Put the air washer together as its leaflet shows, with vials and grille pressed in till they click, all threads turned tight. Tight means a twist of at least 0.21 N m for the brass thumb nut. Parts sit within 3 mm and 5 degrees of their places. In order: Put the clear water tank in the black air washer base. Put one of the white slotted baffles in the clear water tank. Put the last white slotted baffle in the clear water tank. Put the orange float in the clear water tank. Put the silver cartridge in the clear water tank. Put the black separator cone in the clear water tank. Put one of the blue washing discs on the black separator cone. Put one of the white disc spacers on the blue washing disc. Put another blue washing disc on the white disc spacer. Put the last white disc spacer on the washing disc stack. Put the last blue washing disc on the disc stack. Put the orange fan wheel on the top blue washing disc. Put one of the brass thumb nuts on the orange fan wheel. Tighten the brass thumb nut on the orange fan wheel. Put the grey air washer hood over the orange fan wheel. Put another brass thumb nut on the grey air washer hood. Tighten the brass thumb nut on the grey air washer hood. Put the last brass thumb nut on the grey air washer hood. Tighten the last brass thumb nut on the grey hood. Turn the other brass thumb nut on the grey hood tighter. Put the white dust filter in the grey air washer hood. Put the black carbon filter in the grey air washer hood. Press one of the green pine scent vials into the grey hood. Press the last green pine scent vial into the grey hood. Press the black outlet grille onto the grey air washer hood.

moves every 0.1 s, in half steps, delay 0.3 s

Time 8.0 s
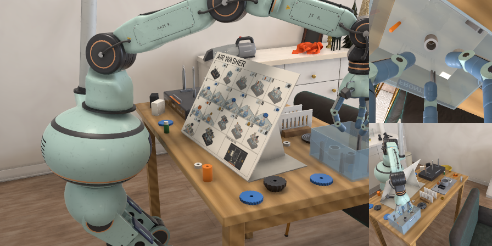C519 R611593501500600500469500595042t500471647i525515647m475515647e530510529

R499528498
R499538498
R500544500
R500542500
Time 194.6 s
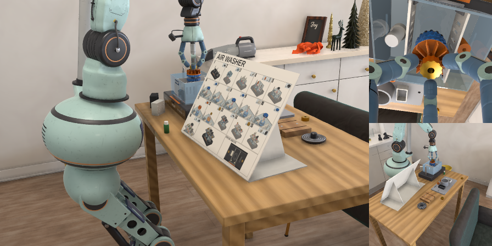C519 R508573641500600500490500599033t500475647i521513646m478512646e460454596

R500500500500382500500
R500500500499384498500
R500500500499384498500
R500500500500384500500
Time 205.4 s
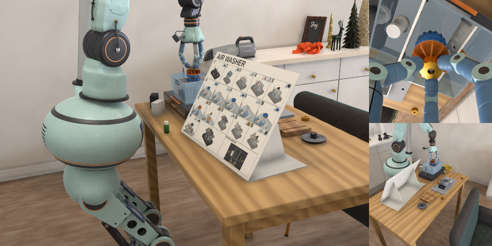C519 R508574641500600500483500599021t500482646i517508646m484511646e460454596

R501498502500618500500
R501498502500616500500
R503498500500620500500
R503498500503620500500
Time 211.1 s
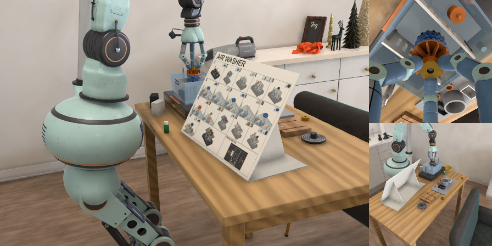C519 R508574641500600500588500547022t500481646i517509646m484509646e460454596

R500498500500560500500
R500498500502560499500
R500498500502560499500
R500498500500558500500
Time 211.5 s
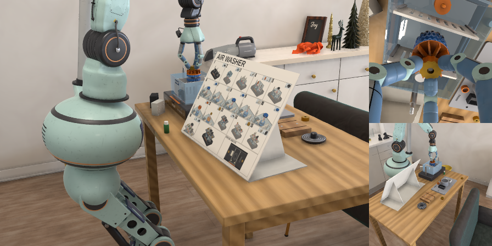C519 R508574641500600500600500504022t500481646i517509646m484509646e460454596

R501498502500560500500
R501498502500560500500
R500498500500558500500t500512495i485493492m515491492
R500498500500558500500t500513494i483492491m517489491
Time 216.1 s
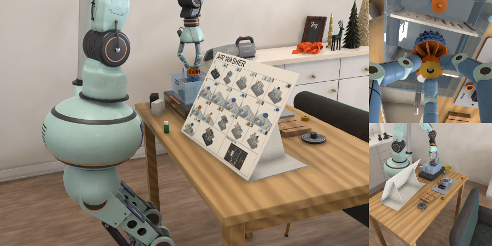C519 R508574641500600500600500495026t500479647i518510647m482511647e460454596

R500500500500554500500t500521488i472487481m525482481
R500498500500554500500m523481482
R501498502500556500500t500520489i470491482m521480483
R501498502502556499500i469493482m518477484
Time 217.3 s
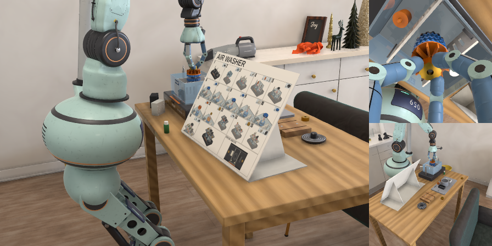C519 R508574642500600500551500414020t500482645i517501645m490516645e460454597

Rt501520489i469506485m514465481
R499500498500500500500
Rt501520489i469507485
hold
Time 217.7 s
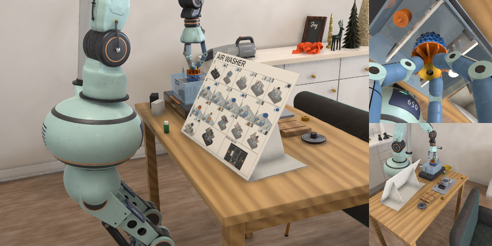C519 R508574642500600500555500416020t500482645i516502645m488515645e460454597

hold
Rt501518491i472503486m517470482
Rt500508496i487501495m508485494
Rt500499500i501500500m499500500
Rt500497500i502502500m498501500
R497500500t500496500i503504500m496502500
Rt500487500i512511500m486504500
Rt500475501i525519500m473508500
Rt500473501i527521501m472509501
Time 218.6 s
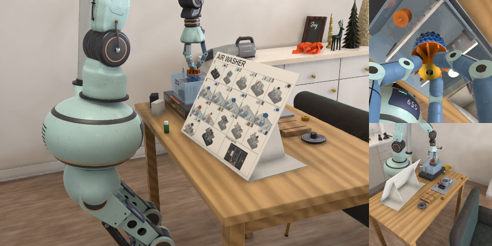C519 R508574642500600500555500416024t500479646i518502645m487517646e460454597

Ri517514500
Ri507507500m491503500
hold
hold
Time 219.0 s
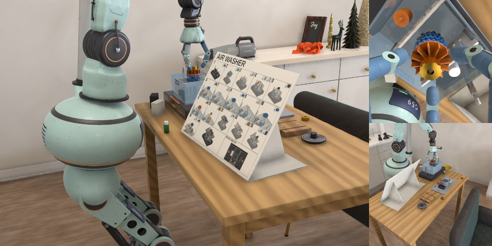C519 R508574642500600500555500416070t500457647i539519646m464523647e460454597

hold
R500492500
R500480500
R512470496
R528466494
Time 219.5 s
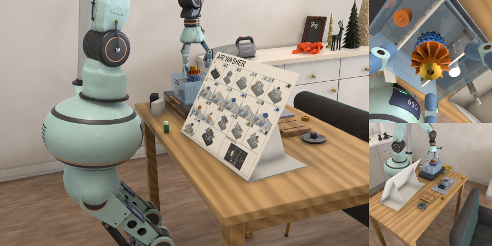C519 R508574642500600500555500416088t500448647i545526646m455526647e460454597

R553486488
R578514484
R592534484
R595538484
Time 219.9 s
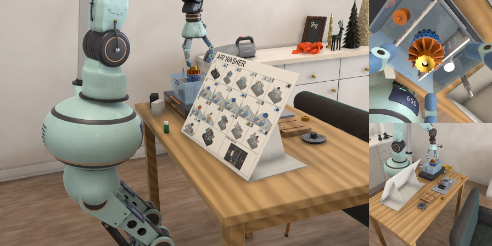C519 R510568641500600500555500416088t500448647i545526646m455526647e459453595

R597538483
R595538484
R595540484
R596542486
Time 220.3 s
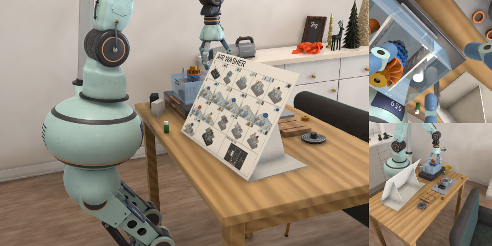C519 R529574637499600500555501416088t500448647i545526646m455526647e471458600

R593544488
R590544491
R587546493
R575544494
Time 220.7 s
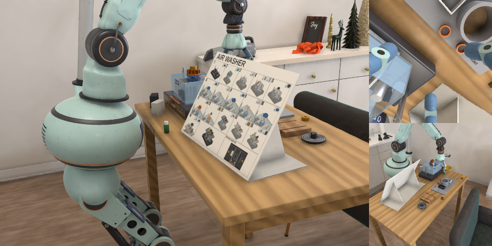C519 R550582634499600500555501416088t500448647i545526646m455526647e486468604

R552540496
R524530499
R506518501
hold
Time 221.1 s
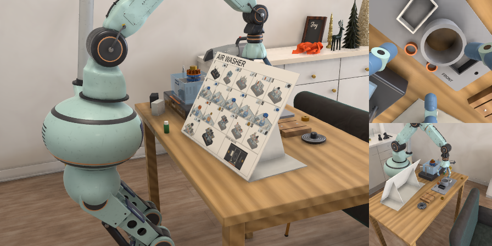C519 R568592632499600500555500416088t500448647i545526646m455526647e500480607

hold
hold
R502512499
R502524496500502500500
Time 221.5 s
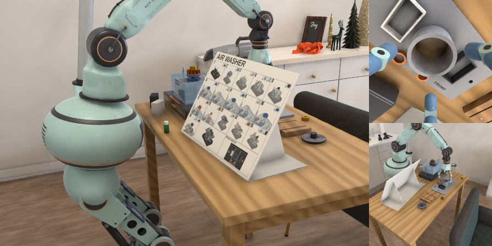C519 R571596631500600500555500416088t500448647i545526646m455526647e504484607

R500536497
R499540498
R500536500
R499530498
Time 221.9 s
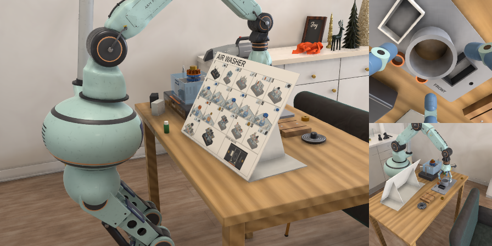C519 R571599631500600500554500416088t500448647i545526646m455526647e504485607

R500516500
hold
R500500500
hold
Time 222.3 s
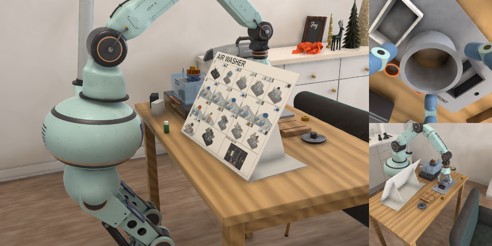C519 R571607631500600500554500416088t500448647i545526646m455526647e507489608

Rt500505500i495497500m504497500
hold
Rt500505500m504497500
Rt500505500i496498500m504498500
Rt500505500i496498500m504498500
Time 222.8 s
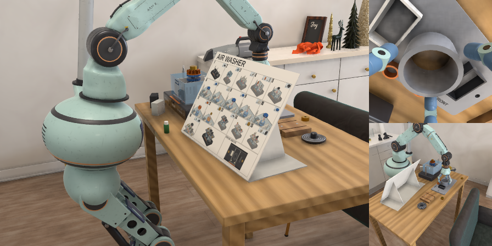C519 R571607631500600500554500416083t500451647i543525646m457525647e507489608

Rt500505500i496498500m504498500
Rt500505500i496498500m504498500
Rt500500499i499500500m501500500
Rt500508498i490494498m511494498
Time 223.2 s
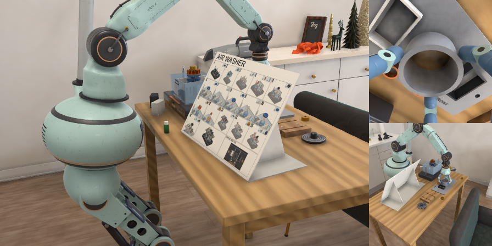C519 R571607631500600500554500416072t500457647i539522646m461522647e507489608

Rt500517496i479488494m521487494
R500498500t500524493i471483490m529483489
R500486500i472484490
R500470500
R500440500
R500412500
R499396498
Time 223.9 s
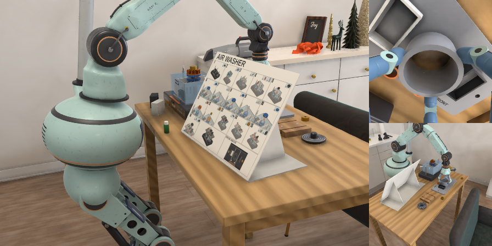C519 R571605631500600500554500416067t500459646i536521646m463521646e506487608

R494388499
R482390503
R468394507
R446406508
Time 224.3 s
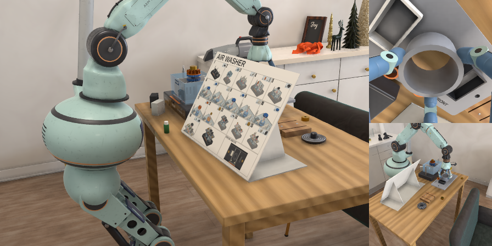C519 R571590631500600500554500416067t500459646i536521646m463521646e501481606

R426422510
R411442514
R400456517
R395472516500502503500
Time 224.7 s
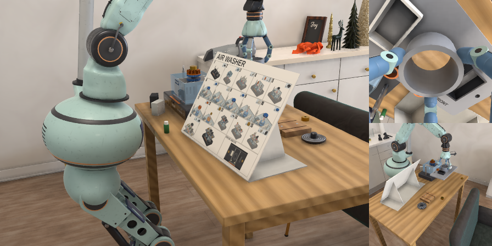C519 R564568632500600500554500416067t500459646i536521646m464521646e489469603

R390484517
R389490518
R391492518
R390492517
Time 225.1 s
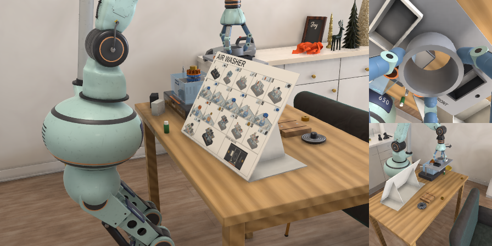C519 R543558635500600500554500416067t500459646i536521646m464521646e473459599

R398498516
R422518513
R453538507
R479542505
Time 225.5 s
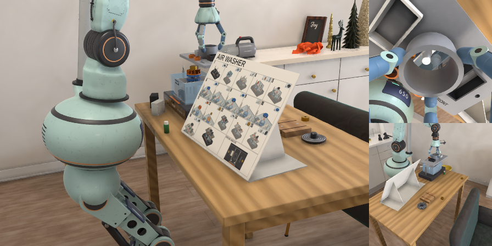C519 R517556640500600500553500415067t500459646i536521646m463521646e455452591

R494532502
R500516500
R499504498
hold
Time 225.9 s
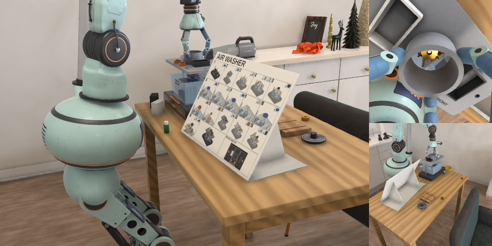C519 R508563641500600500553500415067t500459646i536521646m463521646e455452592

hold
R501498502
R500502503
R498506504
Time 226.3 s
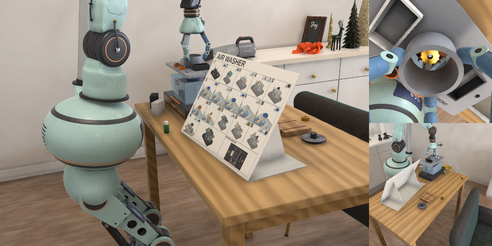C519 R508565641499600500553500415067t500459646i536521646m463521646e456452593

R498508501
R500508500
R500508500
R500508500
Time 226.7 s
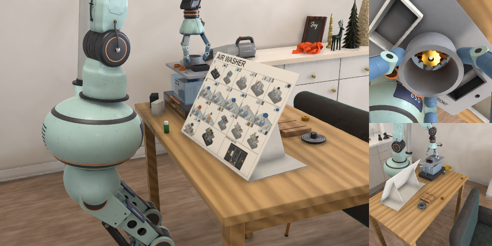C519 R507567642499600500553500415067t500459646i536521646m463521646e457452593

R500508500t500522494i473483490
R500508500
R500508500
R500508500
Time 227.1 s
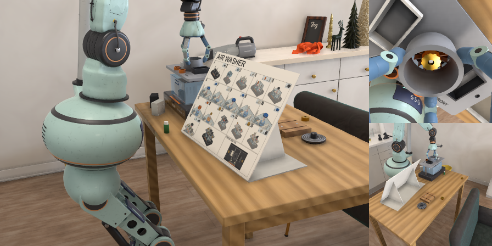C519 R508569642499600500553500415067t500459646i536521646m463521646e458453594

R499510498
R499510498
R500510500
R500510500
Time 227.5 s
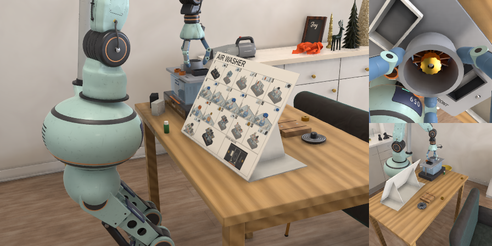C519 R508571642499600500553500415067t500459646i536521646m464521646e459453595

R500498500
hold
Rm526484491
hold
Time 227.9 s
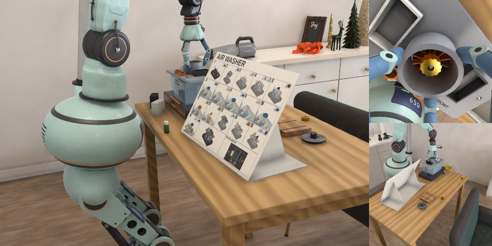C519 R508572642500600499553499415067t500458646i537520646m464520646e459453596

hold
R500498500
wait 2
R497500500
R497504500
R500506500
R500506500
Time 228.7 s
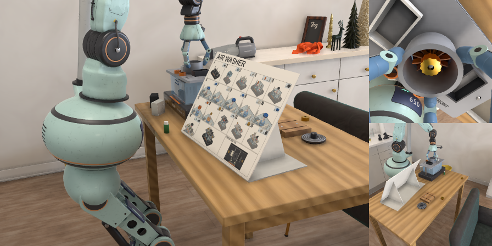C519 R508572642500600499553500415067t500458646i536520646m464520646e459453596

R500504500
hold
hold
R500498500500500500500
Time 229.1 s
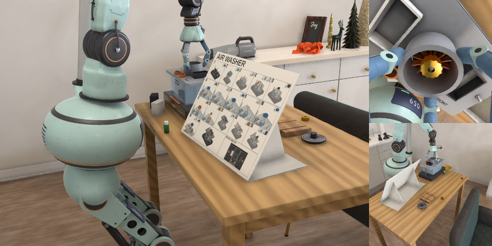C519 R507573642499600500553500415067t500459646i536521646m463521646e460454596

hold
hold
hold
R500498500
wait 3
R500500500t500517496i480487494m521487494
R500504500t500506499i493496499m507496499
R500506500t500499500i501500500m499500500
R500506500498500501500t500497500i503502500m497502500
Rt500495500i504502500m496502500
Rt500490500i508505500m492505500
Rt500492500m494504500
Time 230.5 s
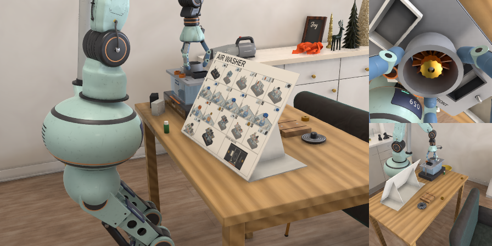C519 R507573642500600500553501415070t500457646i537521646m462521646e460454596

Ri504503500
Rt500499500m499501500
hold
R500498500
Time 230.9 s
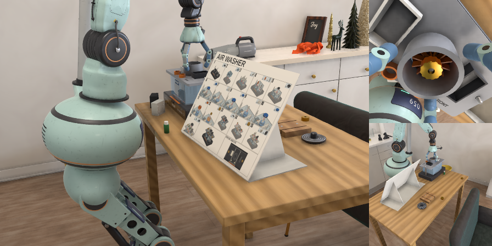C519 R507574642499600500553500415088t500448646i545526646m455526646e460454597

R500488500
R501472502499498498500
R506450505499492498500
R518440511500484500500
R547466530501462502500
R576504548500440500500
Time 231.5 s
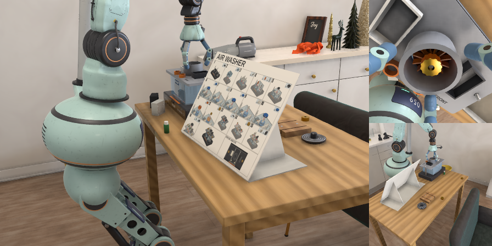C519 R508571642500600500554500416088t500448646i545526646m455526646e459453595

R589528556500430500500
R586536553500430500500
R584540552500430500500
R584542552502430499500
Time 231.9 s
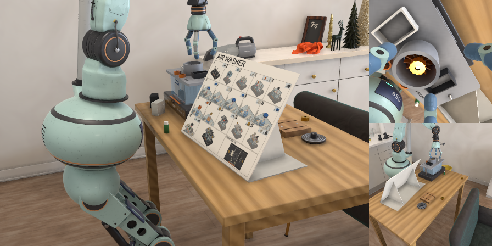C519 R517564648500600500575500434088t500448646i545526646m455526646e463455599

R586546556502428499500
R583544555502430499500
R582546556502428499500
R580548555502428496500
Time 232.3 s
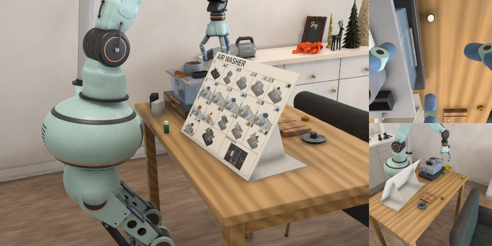C519 R536572659499600499598501481088t500448646i545526646m455526646e479465612

R578552554502430496500
R576554556502430499500
R573560555502430499500
R572562556502430499500
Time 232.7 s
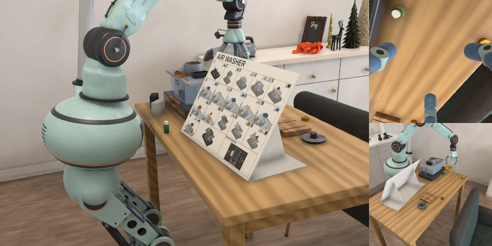C519 R554582671499600499594501533088t500448646i545526646m455526646e493481623

R564560550502436499500
R553558541500442497500
R535548527502456496500
R515534514502472499500
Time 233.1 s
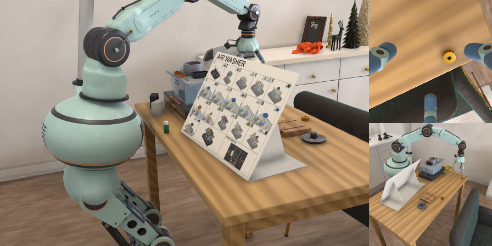C519 R570594683499600499565501576088t500448646i545526646m455526646e504504633

R505516504502486499500
hold
hold
hold
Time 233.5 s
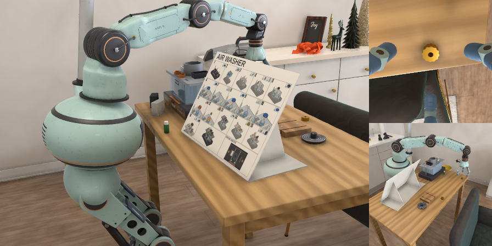C519 R577604689499600500536501593088t500448646i545526646m455526646e509525637

R500504500t500512500i490494500m510494500
R500510500
R500516500t500512500i490494500m510494500
R500516500t500512500i490494500m510494500
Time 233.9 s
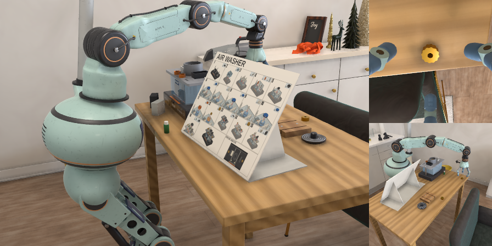C519 R577605689500600500534500594088t500448646i545526646m455526646e509525637

R500516500t500512500i490494500m510494500
R500518500t500510500i490494500m510494500
R502524499t500505499i494496499m507496499
R502526499t500502500i497498500m503498500
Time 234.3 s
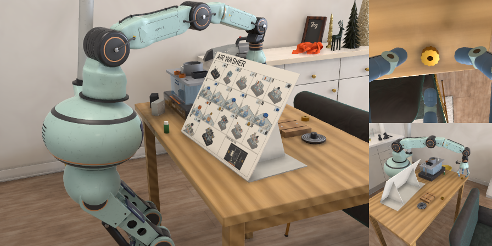C519 R577608689500600500534500594061t500462647i534520646m466519647e509526638

R501524502t500506498i493496498m507496497
R501522502t500513496i485491494m515491494
R500512500t500503499i497498499m504498499
Rt500495502i505503503m495503503
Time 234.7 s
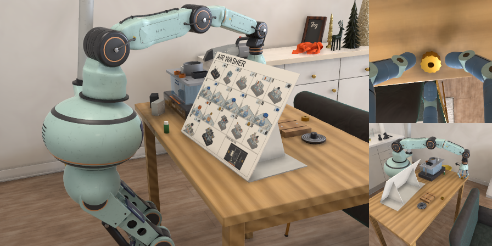C519 R578613688500600500534500594040t500472646i524514646m476514646e510531638

Rt500492503i508505504m492505504
Rt500495502
Rt500504500i496498500m503498500
hold
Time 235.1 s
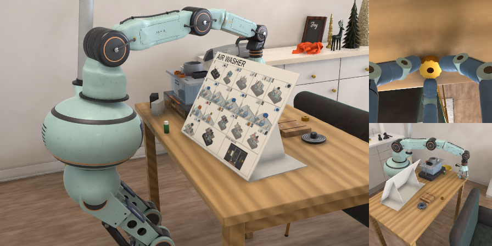C519 R578615688500600500534500594032t500475646i521512646m479512646e510531638

Rt500505500m506497500
Rt500505500i495497500m505498500
Rt500504500m505498500
Rt500505500i496497500m505497500
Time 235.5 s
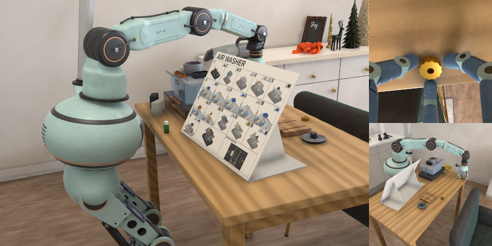C519 R578615688500600500534500594030t500477646i520512647m480511647e510531638

Rt500502499i497498498m504498498
Rt500505498i493496496m508495496
Rt500506497i491495495m509495495
R500490500
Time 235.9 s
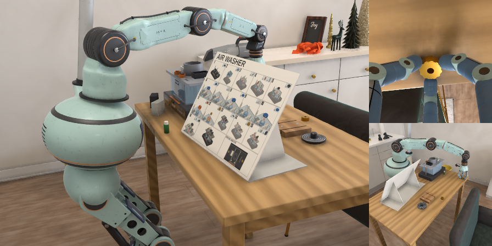C519 R578615688500600500534500594025t500480647i518510647m482510648e510531638

R497474500500494500500m508495496
R487450502500474500500t500506497
R472434503500452500500
R451424501500434500500
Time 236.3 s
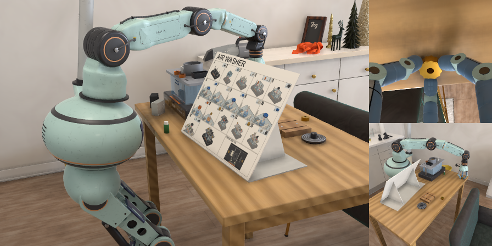C519 R578615688500600500534500594023t500480647i517509646m484510647e510531638

R434426499500426500500
R421428494498422501500
R416434490498420501500
R412442485498418501500
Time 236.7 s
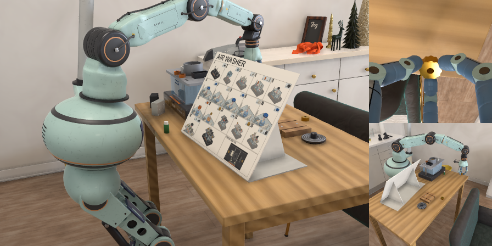C519 R570600689500600501496499600023t500480646i517509646m484510647e504508636

R411448481498420501500
R410454479498422501500
R408458476498422501500
R407462475498424501500
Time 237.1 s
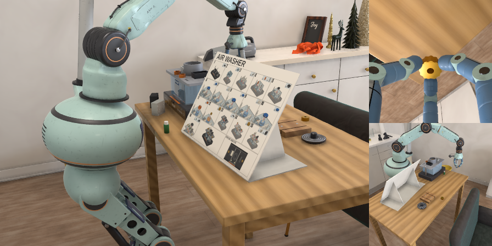C519 R552587687500600500440500580023t500480646i517509646m484510647e492486631

R405464473498424501500
R407466472498424501500
R404468471498424501500
R404468471498424501500
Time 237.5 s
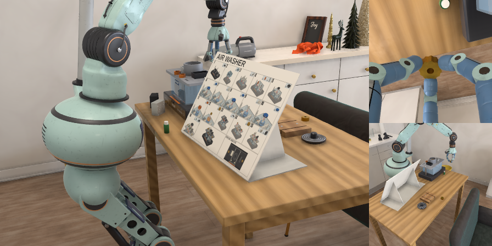C519 R534579682501600500408501540023t500480646i517509646m484510647e482474625

R407468472498426501500
R417476475500430503500
R430486480500436503500
R458500487498454501500
